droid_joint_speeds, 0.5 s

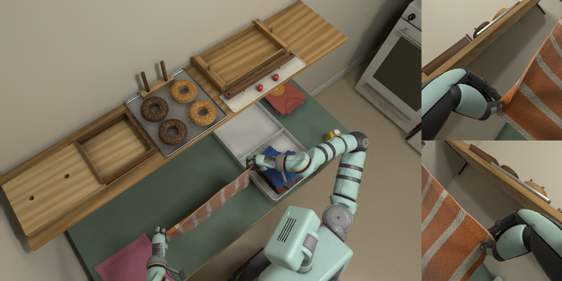R joints 102 84 -44 136 94 -70 84, 459 -91 327, 35 36 -87, 78 41 48, 0, tips 15 35 103, 19 46 105, 3 44 104. L joints 36 73 36 122 121 -94 43, 458 311 328, 41 -31 -86, -76 41 -51, 0, tips 15 -36 103, 18 -48 106, 4 -46 103. Torso joints 145. Base. Camera 187 306 1473, 36 -27 -89, -62 -79 -1

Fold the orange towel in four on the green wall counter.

[-0.16, -0.11, -0.10, -0.08, -0.28, 0.02, -0.04, 1.00, 0.000, 0.000, 0.000, 0.000, 0.000, 0.000, 0.000, 0.000, 0.000, 0.07, -0.17, -0.24, -0.04, -0.28, 0.05, -0.11, 1.00, 0.000, 0.000, 0.000, 0.000, 0.000, 0.000, 0.000, 0.000, 0.000, 0.001, 0.000, 0.000, 0.000]
